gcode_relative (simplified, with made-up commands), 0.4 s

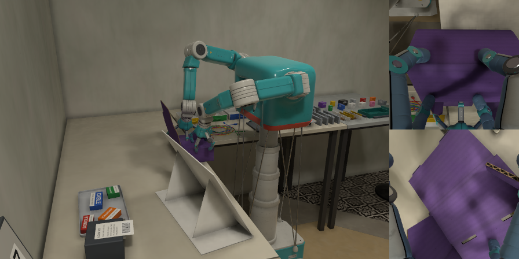R 410 -211 868, 2 -48 -87, 2 87 -48, 126, tips 0 -86 115, 87 0 114, 0 81 117, -95 0 109. L 393 47 905, 0 -38 -93, 71 65 -27, 81, tips 0 46 123, 46 0 123, 0 -48 123, -46 0 123. Base. Camera 887 1508 1538, -28 -90 -34, -95 31 -1

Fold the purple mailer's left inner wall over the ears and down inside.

T2 G91 G1 X0.9 Y-0.3 Z-10.1 A3.2 B0.4 C0.0 S80.5
T2 M100 (middle) 0.0 1.7 -0.2
